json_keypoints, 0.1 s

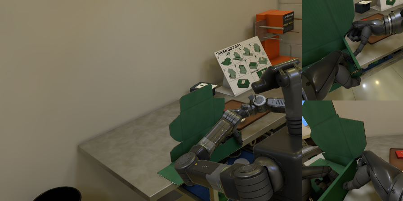R 589 -212 59, -8 81 -58, 96 23 18, 57, tips 15 -3 124, 15 95 125, 6 44 75, -10 40 66, -22 39 60. L 500 -192 27, -12 -39 -91, -99 7 10, 38, tips 19 -11 123, 15 -84 126, 6 -44 70, -10 -41 62, -22 -40 57. Base. Camera -532 926 914, 77 -51 -38, -60 -79 -14
{"right": {"points": [599.1, -309.3, 128.1, 552.1, -220.5, 51.9, 626.1, -203.0, 66.0], "thumb": [15.5, -2.7, 124.0], "index": [14.8, 95.2, 125.1], "middle": [6.1, 43.9, 74.7], "ring": [-9.6, 40.0, 66.3], "little": [-21.6, 38.7, 59.7]}, "left": {"points": [514.6, -144.5, 136.0, 471.2, -189.8, 29.7, 528.8, -193.7, 23.7], "thumb": [18.7, -11.0, 122.6], "index": [15.0, -83.9, 126.0], "middle": [6.1, -44.0, 69.6], "ring": [-10.1, -41.1, 62.4], "little": [-21.5, -39.9, 56.7]}, "base": [0.0, 0.0, 0.000]}

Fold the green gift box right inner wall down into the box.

{"right": {"points": [598.8, -312.4, 127.3, 559.8, -220.5, 53.8, 619.1, -207.2, 65.0], "thumb": [26.7, 9.7, 125.5], "index": [15.8, 94.5, 125.4], "middle": [6.2, 43.9, 74.8], "little": [-21.4, 38.6, 59.7]}, "left": {"points": [513.4, -157.2, 133.1, 470.1, -202.9, 27.3, 524.7, -207.9, 21.4], "thumb": [19.1, -12.7, 123.0], "index": [19.2, -80.8, 126.3], "middle": [6.1, -44.0, 69.3], "ring": [-10.2, -41.3, 61.7], "little": [-21.2, -39.9, 56.9]}}
